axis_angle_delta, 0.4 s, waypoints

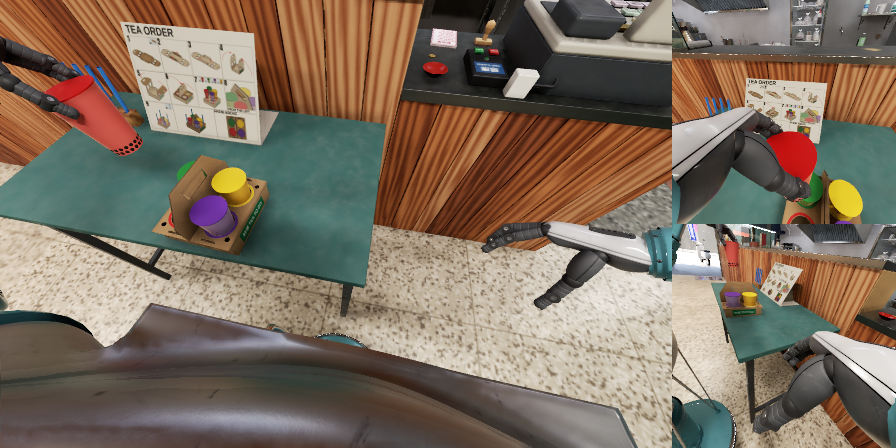R 323 -254 173, -33 41 -85, 77 64 0, 91, tips 15 -7 124, 21 100 125, 4 100 125. L 415 494 329, 28 -55 -79, -85 -53 6, 70, tips 15 -4 126, 20 -89 125, 4 -89 125. Base. Camera 147 14 532, 50 10 -86, 20 -98 0

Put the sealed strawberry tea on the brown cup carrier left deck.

right position: 0.0 0.0 0.0; gripper: 9.2; thumb: 0.0 0.0 0.0; index: 0.0 0.0 0.0; middle: 0.0 0.0 0.0
left position: -2.5 -1.7 -9.8; rotation: -0.69 0.55 0.46 1.0; gripper: 5.5; thumb: 0.1 -3.4 -0.2; index: 0.0 3.0 -0.3; middle: 0.0 1.1 -0.2
base: 0.0 0.0 0.0
